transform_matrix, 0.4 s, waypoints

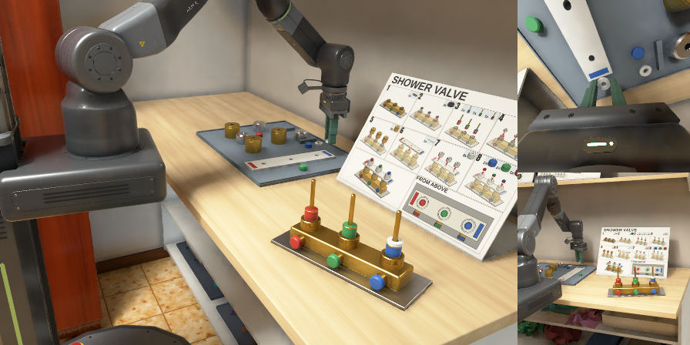R 678 130 860, 1 0 -100, 20 98 0, 24. Base. Camera 54 -951 1258, 33 86 -38, 94 -34 2
matrix: -0.981 0.196 0.006 0.678 0.196 0.981 0.000 0.130 -0.006 0.001 -1.000 0.860; gripper: 0.024
base: 0.000 0.000 0.000

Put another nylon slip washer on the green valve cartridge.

matrix: -0.904 0.427 0.002 0.608 0.427 0.904 -0.002 0.003 -0.003 -0.001 -1.000 0.899; gripper: 0.017
